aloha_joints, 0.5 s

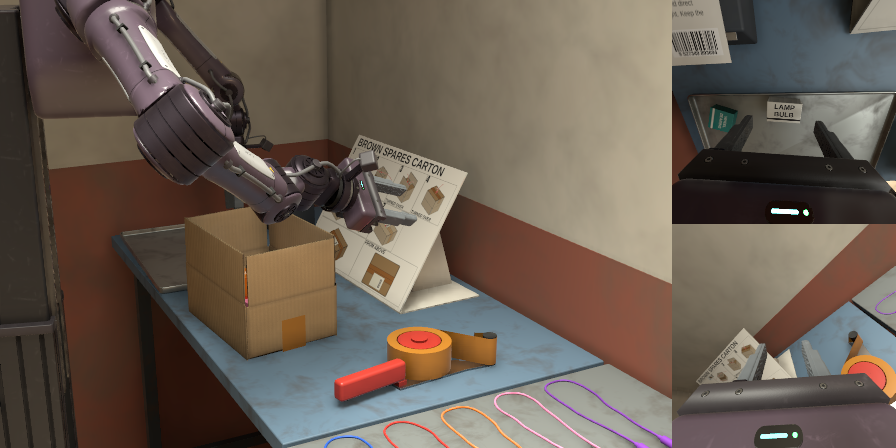R joints 35 60 -85 116 30 -25 -85, 520 -115 1098, 86 39 -33, 11 -77 -63, 50. L joints 77 87 -128 86 -38 3 99, 285 554 915, 1 0 -100, 14 -99 1, 88. Torso joints 940. Base. Camera 162 -1506 1511, 17 94 -30, 98 -18 -1
[1.341, 1.513, -2.233, 1.501, -0.668, 0.044, 1.725, 0.80, 0.608, 1.045, -1.492, 2.020, 0.524, -0.436, -1.490, 0.45, 0.940, 0.000, 0.000, 0.000]

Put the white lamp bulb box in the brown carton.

[1.185, 1.436, -2.159, 1.430, -0.590, 0.067, 1.758, 0.73, 0.608, 1.042, -1.492, 2.017, 0.523, -0.436, -1.489, 0.45, 0.940, 0.000, 0.000, 0.000]
